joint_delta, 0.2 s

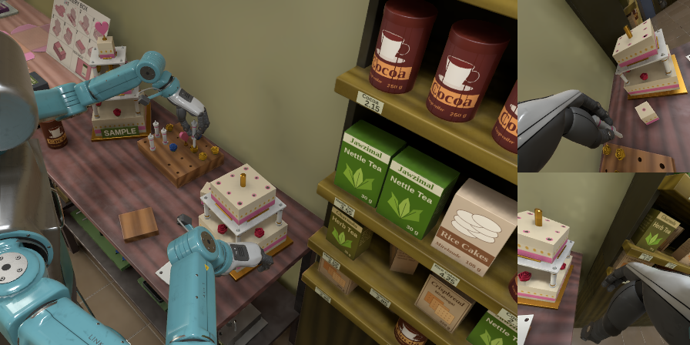R joints 98 67 -93 135 46 -67 93, 490 -211 193, 4 26 -96, 98 -17 -1, 78, tips 15 0 124, 21 93 125, 4 93 125. L joints 54 48 -25 105 65 -80 -2, 568 274 198, 0 0 -100, -82 57 0, 5, tips 15 -39 124, 24 -59 125, 6 -59 125. Torso joints 186. Base. Camera 247 -720 1007, 35 64 -68, 89 -46 3

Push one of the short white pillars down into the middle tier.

R500500500500500501500501t500500500i500500500m500499500 L579446466496480444547495t502490497i499505499m500504498 B500500500
